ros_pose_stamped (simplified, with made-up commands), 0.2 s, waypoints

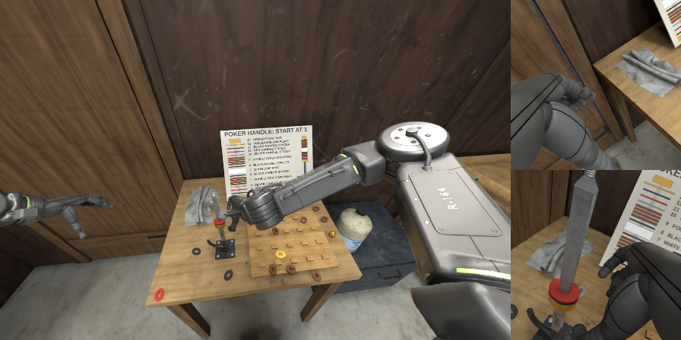R 465 -2 177, 4 41 -91, 100 -4 3, 40, tips 13 4 98, 13 75 98, 6 37 59, -8 34 53, -18 34 48. L 521 371 202, -9 -33 -94, -97 26 0, 81, tips 13 10 103, 18 -89 104, 3 -90 105, -11 -90 102, -24 -88 86. Base. Camera 138 -16 620, 76 -16 -62, -21 -98 0
right_pose: {position: {x: 0.4652, y: -0.0023, z: 0.1766}, orientation: {x: -0.701, y: -0.681, z: -0.160, w: 0.137}}
right_gripper: {position: 0.0397}
right_thumb: {thumb_x: 0.0126, thumb_y: 0.0036, thumb_z: 0.0977}
right_index: {index_x: 0.0129, index_y: 0.0748, index_z: 0.0981}
right_middle: {middle_x: 0.0056, middle_y: 0.0370, middle_z: 0.0594}
right_ring: {ring_x: -0.0083, ring_y: 0.0345, ring_z: 0.0525}
right_little: {little_x: -0.0184, little_y: 0.0336, little_z: 0.0478}
left_pose: {position: {x: 0.5213, y: 0.3707, z: 0.2017}, orientation: {x: 0.600, y: -0.781, z: 0.104, w: 0.137}}
left_gripper: {position: 0.0806}
left_thumb: {thumb_x: 0.0126, thumb_y: 0.0103, thumb_z: 0.1033}
left_index: {index_x: 0.0177, index_y: -0.0891, index_z: 0.1042}
left_middle: {middle_x: 0.0034, middle_y: -0.0895, middle_z: 0.1052}
left_ring: {ring_x: -0.0105, ring_y: -0.0901, ring_z: 0.1021}
left_little: {little_x: -0.0237, little_y: -0.0879, little_z: 0.0857}
base: {forward: 0.0000, left: 0.0000, turn_left: 0.000}

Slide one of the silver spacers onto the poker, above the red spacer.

right_pose: {position: {x: 0.4909, y: -0.0978, z: 0.2048}, orientation: {x: -0.638, y: -0.746, z: -0.115, w: 0.154}}
right_gripper: {position: 0.0413}
right_thumb: {thumb_x: 0.0125, thumb_y: 0.0024, thumb_z: 0.0984}
right_index: {index_x: 0.0127, index_y: 0.0769, index_z: 0.0998}
right_middle: {middle_x: 0.0056, middle_y: 0.0363, middle_z: 0.0618}
right_ring: {ring_x: -0.0083, ring_y: 0.0343, ring_z: 0.0543}
right_little: {little_x: -0.0182, little_y: 0.0337, little_z: 0.0482}
left_pose: {position: {x: 0.5214, y: 0.3707, z: 0.2009}, orientation: {x: 0.603, y: -0.780, z: 0.102, w: 0.135}}
base: {forward: -0.0001, left: -0.0005, turn_left: 0.000}
